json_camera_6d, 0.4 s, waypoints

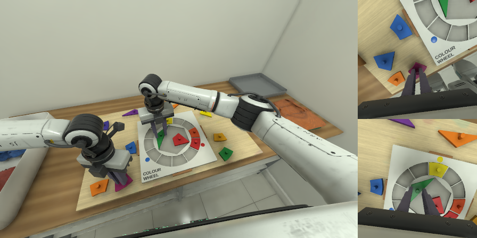R -87 70 570, 0 67 74, 94 -26 23, 32. L -210 223 434, -1 76 65, 99 9 -9, 12. Base. Camera 519, 0 -67 -74
{"right": {"position": [-0.087, 0.070, 0.570], "rotation": [-0.354, -0.695, 0.626, 0.935, -0.265, 0.235], "gripper": 0.032}, "left": {"position": [-0.210, 0.223, 0.434], "rotation": [0.126, -0.643, 0.755, 0.992, 0.090, -0.088], "gripper": 0.012}, "base": [0.000, 0.000, 0.000]}

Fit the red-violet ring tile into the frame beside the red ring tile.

{"right": {"position": [-0.049, 0.033, 0.564], "rotation": [-0.284, -0.719, 0.635, 0.959, -0.215, 0.185], "gripper": 0.032}, "left": {"position": [-0.175, 0.186, 0.416], "rotation": [0.102, -0.642, 0.760, 0.995, 0.075, -0.070], "gripper": 0.000}, "base": [0.000, 0.000, 0.000]}
